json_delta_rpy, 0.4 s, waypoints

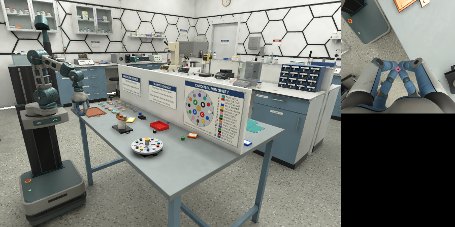R 412 232 937, 0 0 -100, 96 27 0, 11, tips 0 -15 157, 15 0 157, 0 14 157, -14 0 157. Base. Camera 1828 -122 1407, -73 60 -33, 63 78 2

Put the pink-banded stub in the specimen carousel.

{"arm": {"position": {"x": -0.1, "y": -0.5, "z": 0.0}, "rotation": {"roll": 0.1, "pitch": 0.0, "yaw": 0.0}, "grip": 0.00, "thumb": {"thumb_x": 0.0, "thumb_y": 5.6, "thumb_z": -2.7}, "index": {"index_x": -7.9, "index_y": -1.0, "index_z": -4.0}, "middle": {"middle_x": 0.0, "middle_y": -8.9, "middle_z": -4.7}, "ring": {"ring_x": 9.0, "ring_y": -1.0, "ring_z": -5.0}}, "base": {"forward": 22.6, "left": 0.2, "turn_left": 1.1}}
